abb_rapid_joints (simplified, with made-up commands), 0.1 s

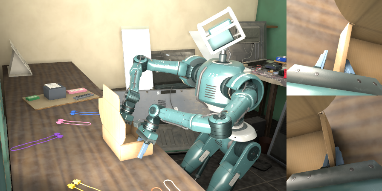R joints 97 32 -116 98 69 -58 73, 542 -132 818, 39 3 -92, 4 -100 -1, 9. L joints 78 34 -89 101 -124 78 -108, 532 122 832, 42 1 -91, 3 -100 1, 41. Torso joints 324. Base. Camera 1026 1260 1516, -39 -87 -31, -92 40 3
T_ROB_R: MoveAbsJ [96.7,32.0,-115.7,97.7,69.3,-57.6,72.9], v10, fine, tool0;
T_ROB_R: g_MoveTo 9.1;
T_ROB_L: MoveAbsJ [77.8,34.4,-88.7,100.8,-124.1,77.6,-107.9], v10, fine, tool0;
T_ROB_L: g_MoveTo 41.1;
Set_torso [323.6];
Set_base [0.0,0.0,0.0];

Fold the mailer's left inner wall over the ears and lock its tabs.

T_ROB_R: MoveAbsJ [95.2,32.0,-117.0,97.6,65.2,-56.2,75.8], v150, fine, tool0;
T_ROB_R: g_MoveTo 7.1;
T_ROB_L: MoveAbsJ [78.0,32.4,-88.7,99.4,-123.9,78.3,-107.7], v80, fine, tool0;
T_ROB_L: g_MoveTo 7.6;
Set_torso [322.5];
Set_base [0.0,-0.1,0.0];
